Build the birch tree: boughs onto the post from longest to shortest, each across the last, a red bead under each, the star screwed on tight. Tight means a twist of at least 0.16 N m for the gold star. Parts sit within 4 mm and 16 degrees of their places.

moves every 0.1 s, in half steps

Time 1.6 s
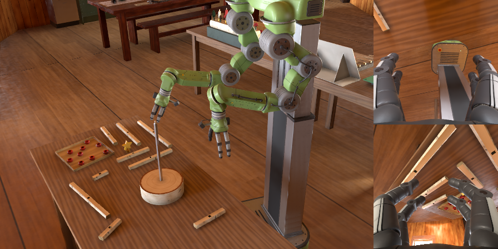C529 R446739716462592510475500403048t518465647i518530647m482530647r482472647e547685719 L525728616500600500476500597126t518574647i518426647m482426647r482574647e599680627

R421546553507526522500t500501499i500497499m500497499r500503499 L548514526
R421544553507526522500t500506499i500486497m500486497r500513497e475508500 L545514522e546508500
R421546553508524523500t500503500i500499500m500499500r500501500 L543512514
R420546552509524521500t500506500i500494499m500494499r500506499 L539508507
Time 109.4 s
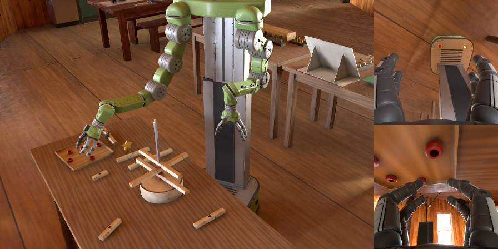C529 R352760674443577470546500411041t518471646i518528646m482529646r482471646e448710740 L545756687500600500412500547126t518574647i518426647m482426647r482574647e591706748

hold
hold
B502496500
B508485500
R500500500 B515471500
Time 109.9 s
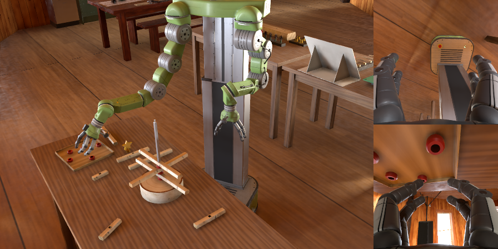C529 R349759674442576470546500411041t518471646i518528646m482529646r482471646e446710740 L543756687499600500412499547126t518574647i518426647m482426647r482574647e588706748

B520460499
B521458499
B519464499
B512477500
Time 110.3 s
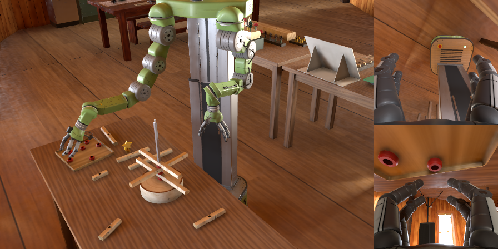C529 R328762674444577470545499411041t518471646i518528646m482529646r482471646e428710740 L521756688501600500412501548126t518574647i518426647m482426647r482574647e571706748

hold
hold
hold
hold
